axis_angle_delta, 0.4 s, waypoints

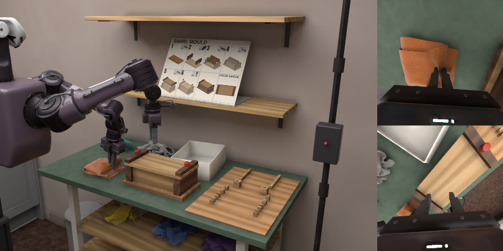R 500 -310 1068, 0 1 -100, -70 -72 0, 45. L 492 -71 908, 1 18 -98, -3 -98 -18, 8. Base. Camera -702 -1145 1588, 84 46 -30, 48 -88 0

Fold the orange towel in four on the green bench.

right position: 0.0 0.0 0.0
left position: -0.1 -0.1 -0.2; rotation: -1.00 -0.07 0.01 0.7; gripper: 1.9
base: 0.0 0.0 0.0
